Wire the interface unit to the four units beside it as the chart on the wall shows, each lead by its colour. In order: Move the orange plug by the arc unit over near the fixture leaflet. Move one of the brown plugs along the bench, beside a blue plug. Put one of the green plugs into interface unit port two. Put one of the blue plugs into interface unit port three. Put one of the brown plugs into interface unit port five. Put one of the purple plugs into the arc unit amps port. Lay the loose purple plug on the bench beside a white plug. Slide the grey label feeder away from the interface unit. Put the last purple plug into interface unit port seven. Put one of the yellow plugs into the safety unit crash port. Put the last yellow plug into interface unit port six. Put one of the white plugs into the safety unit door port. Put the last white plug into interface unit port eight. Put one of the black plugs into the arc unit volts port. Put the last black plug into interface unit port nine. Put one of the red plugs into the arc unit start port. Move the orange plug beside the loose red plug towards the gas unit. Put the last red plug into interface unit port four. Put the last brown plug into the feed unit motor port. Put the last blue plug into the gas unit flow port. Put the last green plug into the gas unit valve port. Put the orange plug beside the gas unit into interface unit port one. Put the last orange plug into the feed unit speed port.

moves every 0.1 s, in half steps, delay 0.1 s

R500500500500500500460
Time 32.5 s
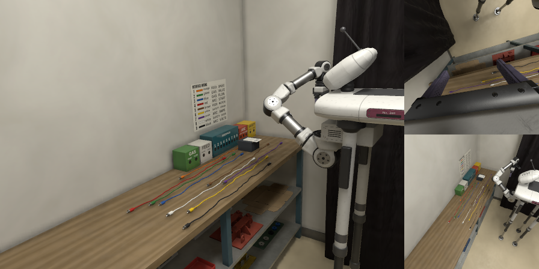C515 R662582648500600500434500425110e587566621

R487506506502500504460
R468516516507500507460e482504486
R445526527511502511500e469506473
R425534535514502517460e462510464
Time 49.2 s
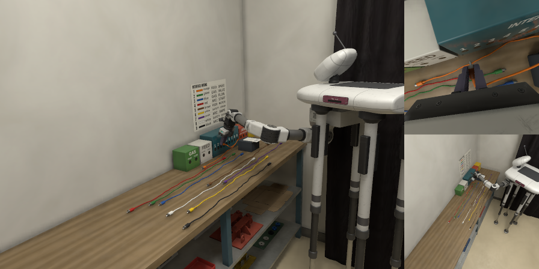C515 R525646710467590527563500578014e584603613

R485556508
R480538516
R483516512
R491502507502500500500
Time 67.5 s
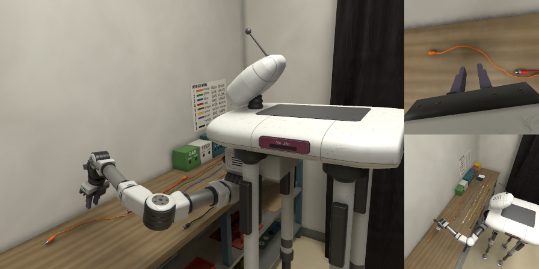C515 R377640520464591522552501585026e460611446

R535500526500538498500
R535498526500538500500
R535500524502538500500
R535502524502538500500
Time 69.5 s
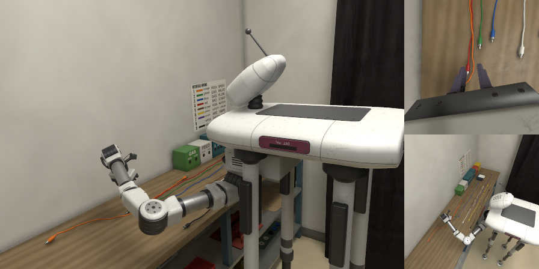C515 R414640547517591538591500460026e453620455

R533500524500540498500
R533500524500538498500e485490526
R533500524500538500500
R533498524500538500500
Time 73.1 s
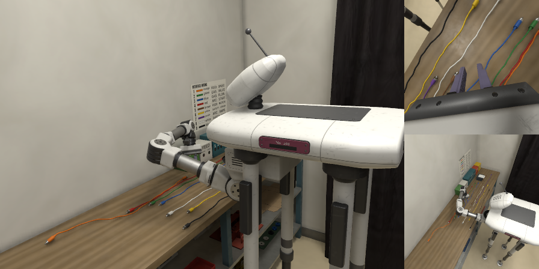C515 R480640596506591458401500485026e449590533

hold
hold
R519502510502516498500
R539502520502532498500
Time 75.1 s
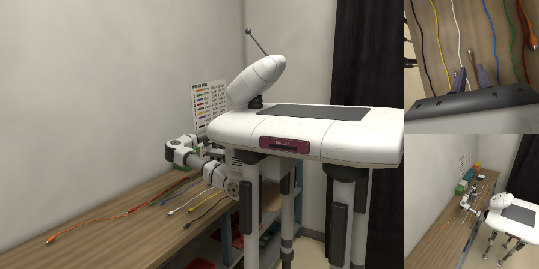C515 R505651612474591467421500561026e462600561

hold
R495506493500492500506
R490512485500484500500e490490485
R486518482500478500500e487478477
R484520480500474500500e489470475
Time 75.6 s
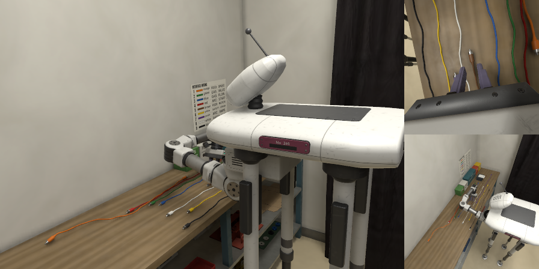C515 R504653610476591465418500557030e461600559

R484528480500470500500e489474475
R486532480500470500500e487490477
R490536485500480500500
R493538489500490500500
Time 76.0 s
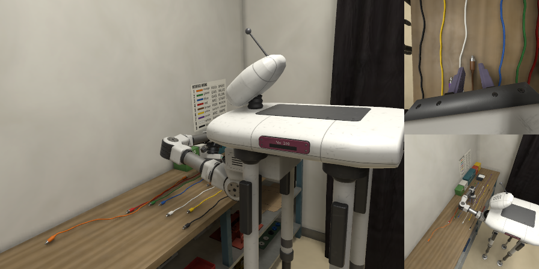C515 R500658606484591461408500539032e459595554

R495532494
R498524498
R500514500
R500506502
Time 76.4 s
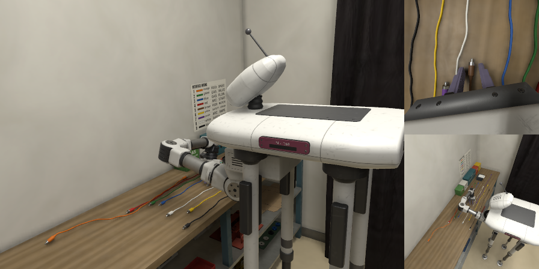C515 R499665605485591460406500535032e457599553

R500502502
hold
hold
R500500500500500500468
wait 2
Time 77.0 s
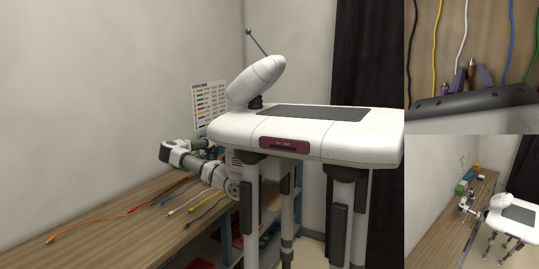C515 R499666605485591460406500535032e457599554

hold
hold
hold
R493496491500498500500
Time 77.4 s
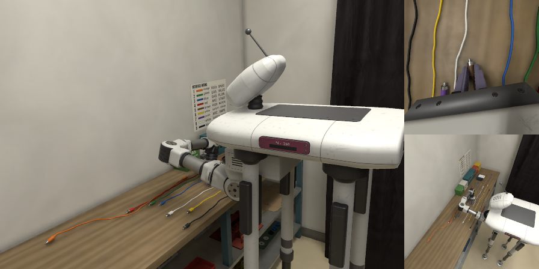C515 R499666605485591461406500535014e457599554

R483484478500496500500
R467478459500490500500
R451478443500486500500
R438484435500484500500
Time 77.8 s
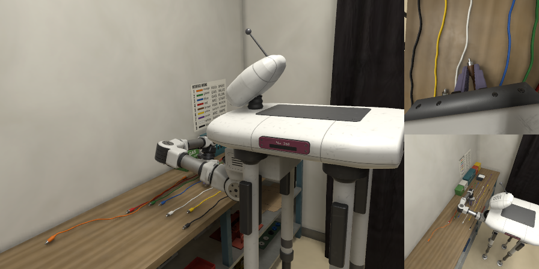C515 R494663599487591460405500530014e454597548

R434488431498482500500
R433494429498480500500e470486411
R433498429498480500500e475486408
R433500429500480500500e479492408
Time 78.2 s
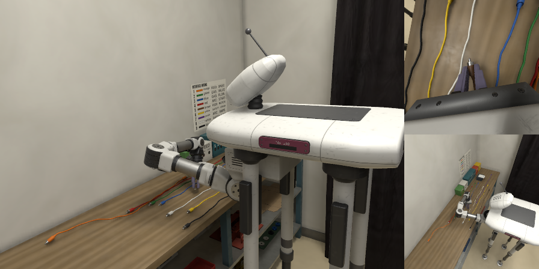C515 R480660584493591459401500517014e447594529

R434502431500482500500e483498407
R434506431500482500500e490498411
R435514429498482500500
R444518436498486500500
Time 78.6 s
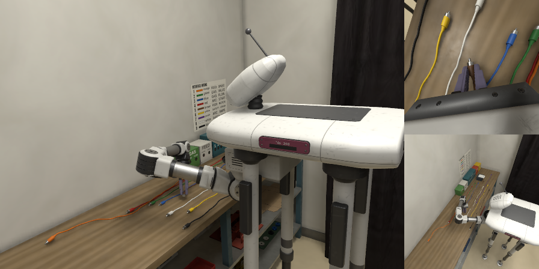C515 R466661569499591458400500503014e443593509

R460520450500490500500
R474516469500494500500
R486512482
R493506491
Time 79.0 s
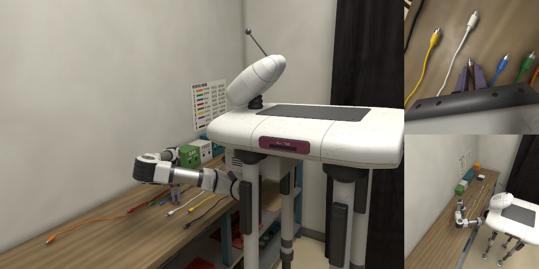C515 R458665560502591458400500496014e443595497

R496502496
R498500498
hold
hold
R500500500500500500514
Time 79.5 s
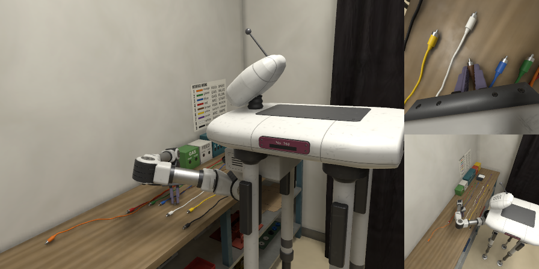C515 R458666559502591458400500496014e443595495

R500500500500500500512
hold
hold
hold
hold
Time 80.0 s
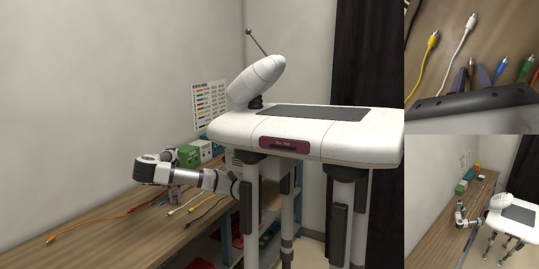C515 R458666559502591458400500496026e443595495

R500486500
R500462500
R500446500500494500500
R500444500500480500500
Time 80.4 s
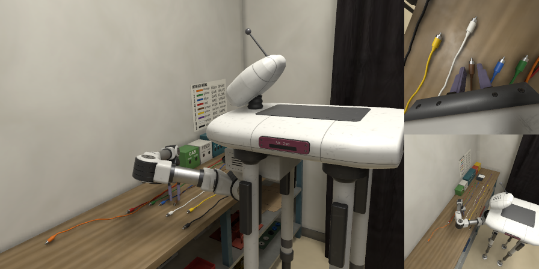C515 R458660559502591458400500496026e443594495

R496446496500468500500
R491450493500464500500
R487456489498462500500e513470476
R483462488498462500500
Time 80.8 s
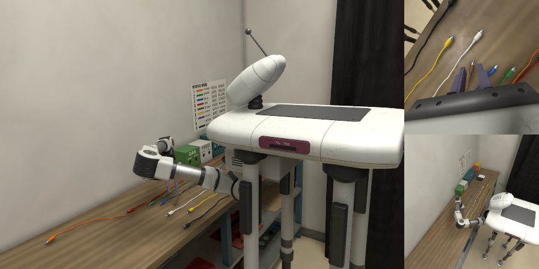C515 R456649558511591460404500473026e445588492

R478468482500462500500
R473472479500462498500
R471478477500462498500
R471484477500462500500
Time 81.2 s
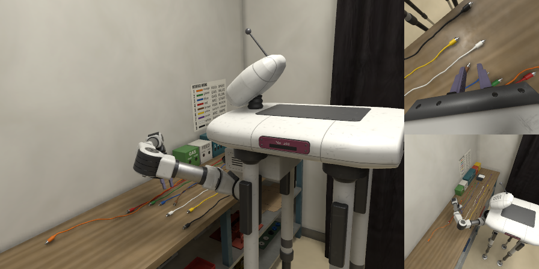C515 R451643554523590464415500447026e448584486

R469490477500462502500
R469494477500462500500e513492470
R469498477500462500500e513492472
R469500477500462500500
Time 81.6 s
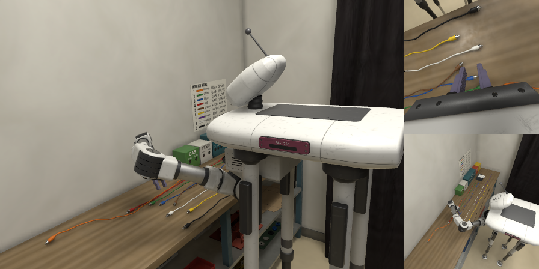C515 R445641549532591472433500425026e450583479

R469500475500462500500
R469500475500462500500
R469500477500462500500
R469500477500462500500
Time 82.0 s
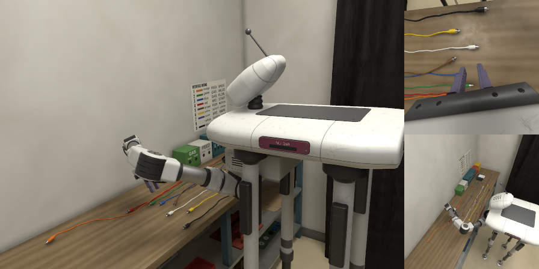C515 R438641544538591482457500410026e452583473

R471500477500462500500e513494474
R471500477500462500500
R471500477500462500500
R471500479500462500500e507518471
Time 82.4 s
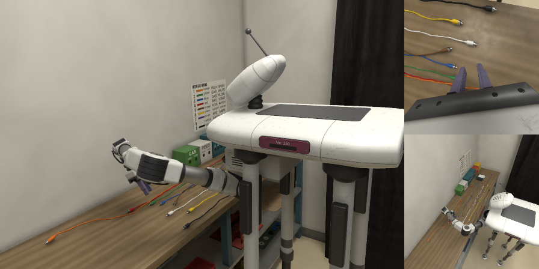C515 R431641539542591495488500401026e456582465

R469500477500462500500e505526469
R469500477500462500500e507518473
R471500477500462500500
R471500477500462500500
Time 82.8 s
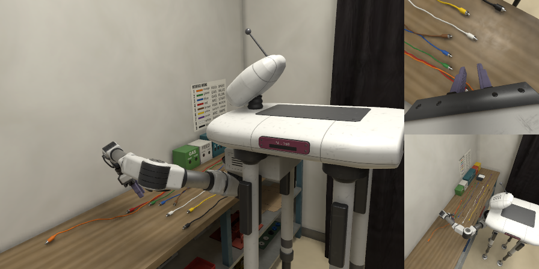C515 R425640535542591505513500401026e457586461

R469500477500462500500
R469500477500462500500
R471500477500462500500
R471500475500462500500e509518473
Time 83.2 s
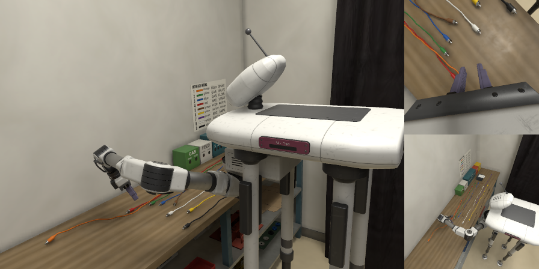C515 R419641530539591517540500408026e460586456

R469500477500462500500e509520475
R467500476500462500500e514508478
R469500475498462500500
R467500476500462502500
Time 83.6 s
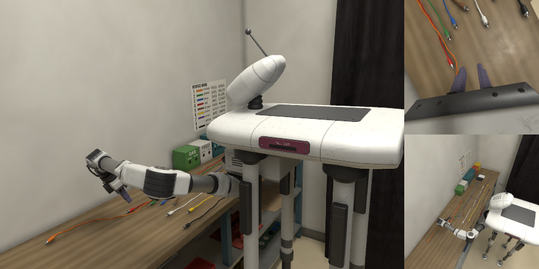C515 R412641525533591527564500423026e462589451

R467500476500462502500
R467500474500462500500
R467500474500462500500e508516481
R465500472500462500500e508522479
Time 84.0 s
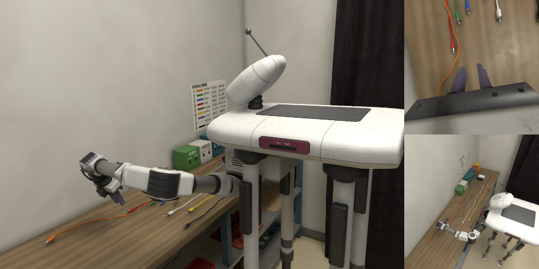C515 R405641519524591535583500444026e466588447

R463500472500462500500
R460500470500462500500
R465500474500466502500
R471500479500474502500
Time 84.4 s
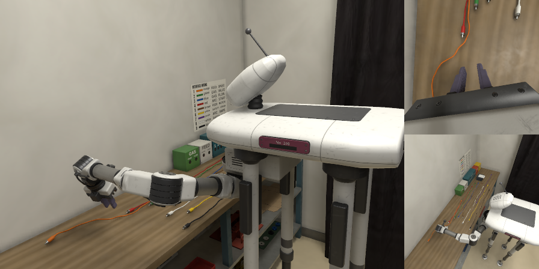C515 R397641513513591540595500469026e467590444

R482500486500484500500
hold
R498500498500498500500
hold
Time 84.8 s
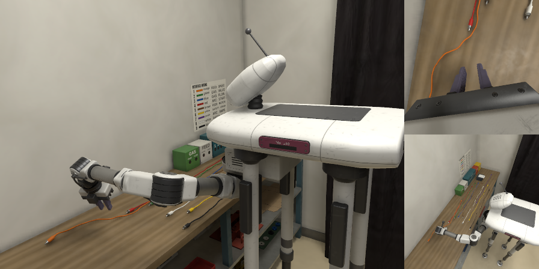C515 R394641511509591541598500479026e469590443

hold
B500499500
B501497499
B501495498
B502492496
B502489495
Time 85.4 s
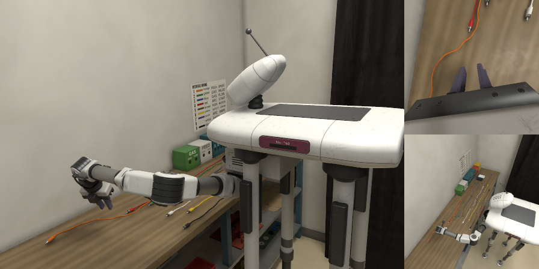C515 R395641512509591541598500479026e469590444

B503486495
B503483494
B504481492
B504478491
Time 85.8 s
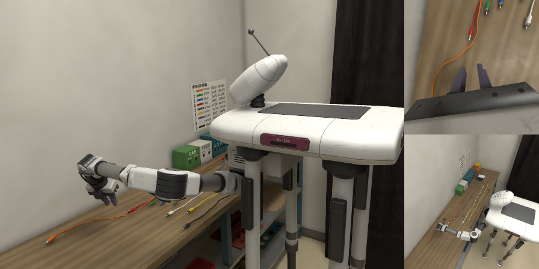C515 R398641520509591541597500478026e471590451

B504476490
B505473489
B506471488
B506469488
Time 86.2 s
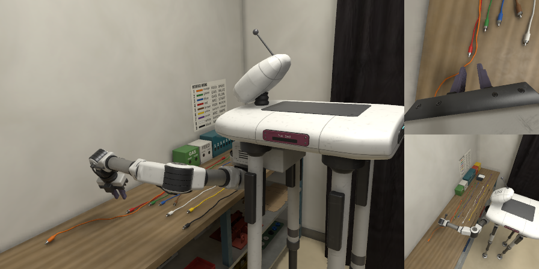C515 R404641535511591541597500475026e476590463

B506467487
B507465486
B507463485
R500500502 B507461484
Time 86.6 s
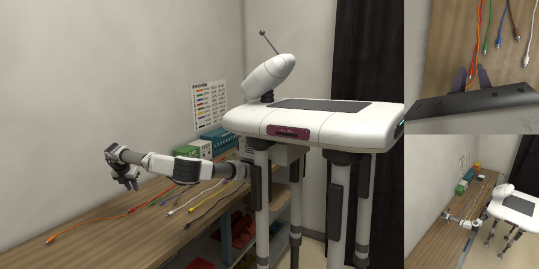C515 R414641554512591540596500471026e482590480

B507460483
B508459483
B508457483
B508456483
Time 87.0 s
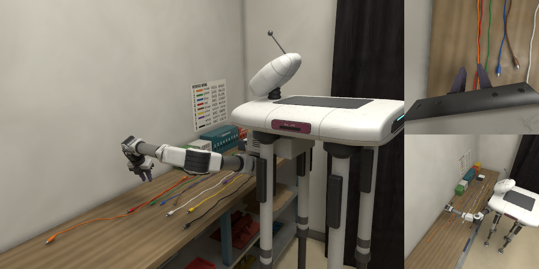C515 R426640578514591540594500466026e491590500

B508455482
B509454481
B509454481
B509453481
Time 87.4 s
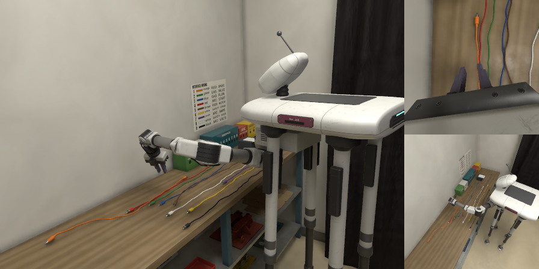C515 R441640603516591539592500461026e502590522

B508453481
B508453481
B509454481
B509454482
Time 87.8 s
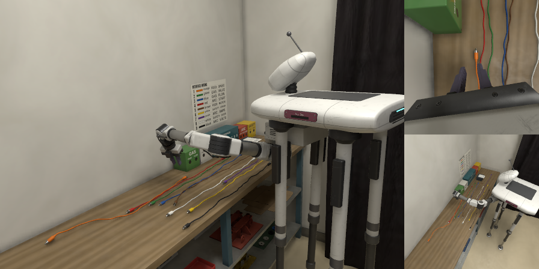C515 R459640628518591538590500456026e514590544

B509454482
B508454482
B508455482
B508457482
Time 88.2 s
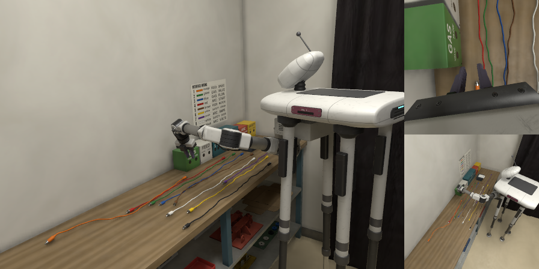C515 R477641652520591537587500451026e528590565

B508458482
B508459483
B508460484
B507462485
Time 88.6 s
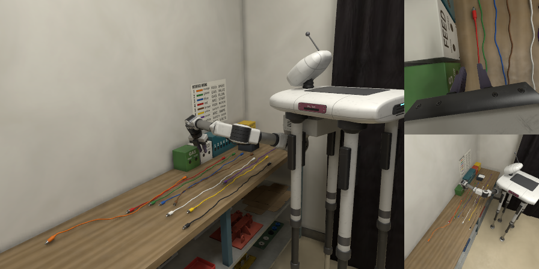C515 R495641674522591536585500447026e542590584

B506464486
B506466486
B506468487
B506470488
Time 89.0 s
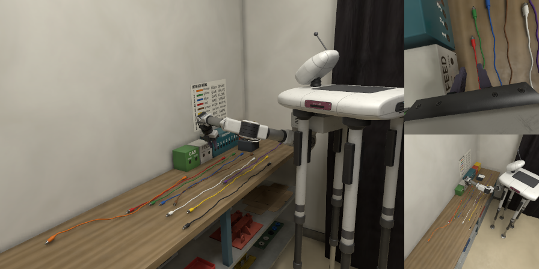C515 R512640691524591535582500443026e554590599

B506472489
B505474489
B504477490
B504479492
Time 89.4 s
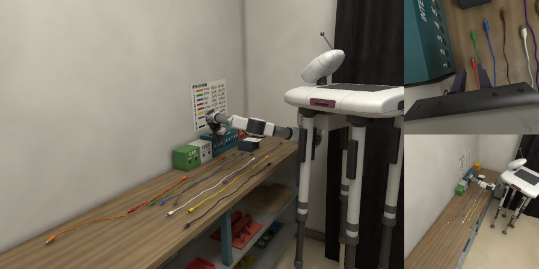C515 R525641704525591534580500440026e564590611

B504482493
B503485494
B502488495
B502490496
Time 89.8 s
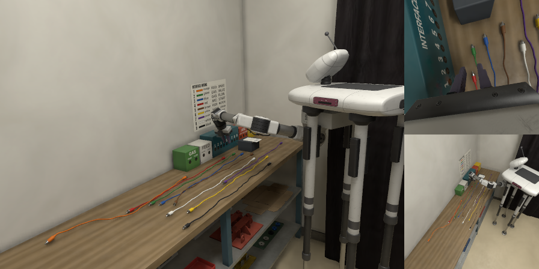C515 R534641713526591533579500439026e571590619

B502493497
B501496498
hold
hold
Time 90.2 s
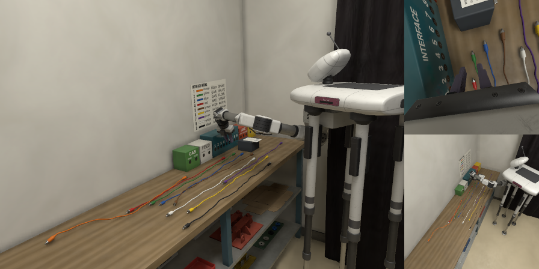C515 R538641716526591533578500438026e574590622

hold
hold
R509522507
R516548516500498500500
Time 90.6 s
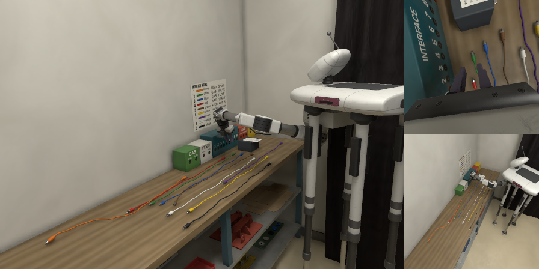C515 R538641716526591533578500438026e574590622

R523574524500496500500
R525586523500494500500
R520580518
R513566511500498500500
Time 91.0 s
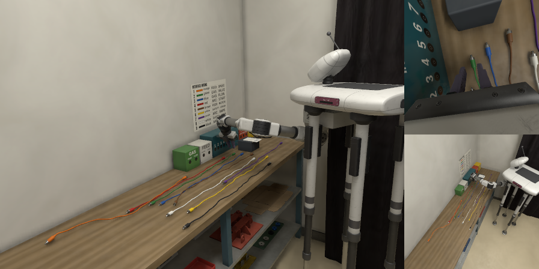C515 R543657721525591534580500440026e572597622

R507546505
R502530502
R500516500
R500508500
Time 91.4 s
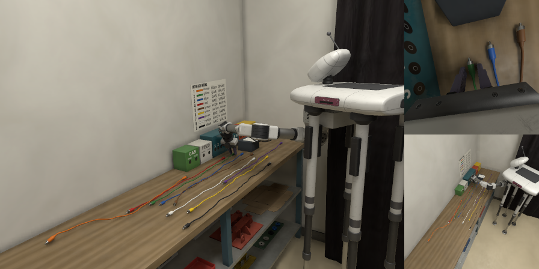C515 R544665722525591534580500440026e571600622

hold
hold
R500502500500500500474
hold
hold
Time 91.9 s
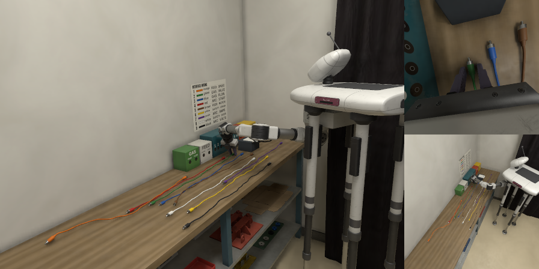C515 R544666722525591534580500440026e571601622

hold
hold
hold
R500490500
R504466498
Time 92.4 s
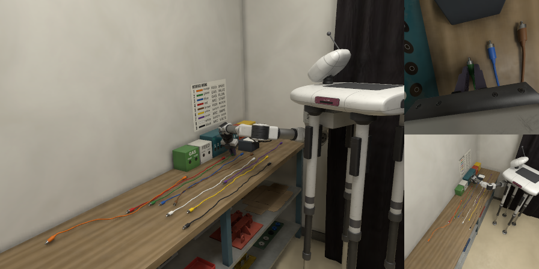C515 R544666721525591534580500440013e571601622

R506452497500492500500e511464493
R506454495500476500500
R504464496500466500500
R504468498500464500500
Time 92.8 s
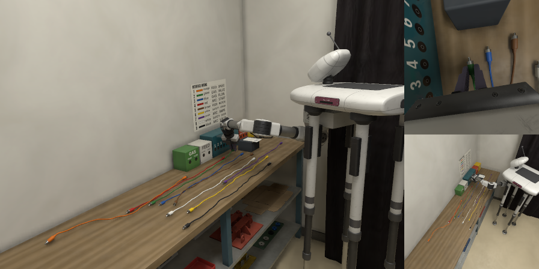C515 R545657721521591536587500450013e573594620

R502470498500462500500e520470478
R502470496500462500500e513490476
R500472496502462500500e509506473
R498474496500462500500e509502477
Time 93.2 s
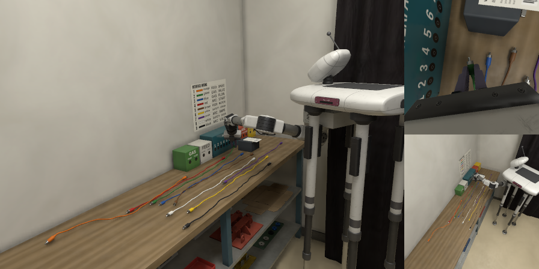C515 R545651720510591541597500476013e577589615

R498474496500462500500e508500483
R495474494500462500500e510494485
R491476493500462500500e508498485
R489478493500462500500e507496489
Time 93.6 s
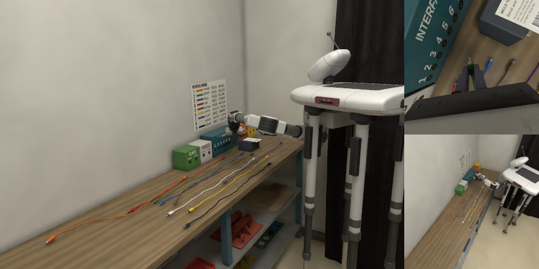C515 R544644719497591542600500507013e580588610

R485482494500462500500e503504492
R481486492500462500500e501504494
R479490492500462500500e498510496
R477496493500462500500e498502502
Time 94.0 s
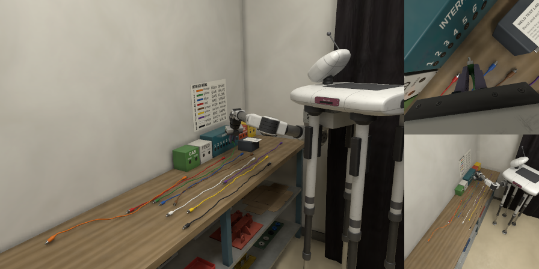C515 R541641718486591540595500531013e580589608

R475502493500462500500e501492506
R473506493500462500500e495500509
R473508495500462500500e491510509
R473514497500462500500e492502515
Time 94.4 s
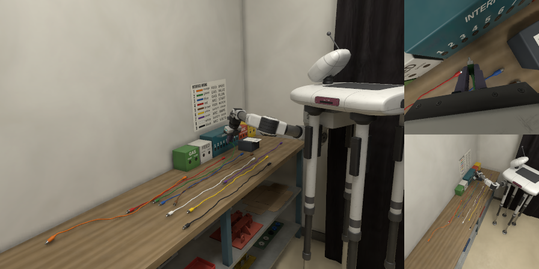C515 R536642716476591535582500557013e579589609

R476522499500462500500e494492521
R480528504500462502500
R479538508500472502500
R476548515500486500500
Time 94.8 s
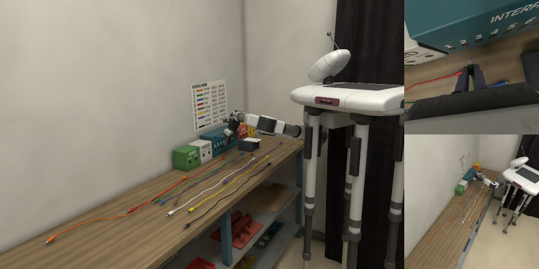C515 R531647716467590527564500577013e578589613

R476544517
R482524514
R489506509
R494502505
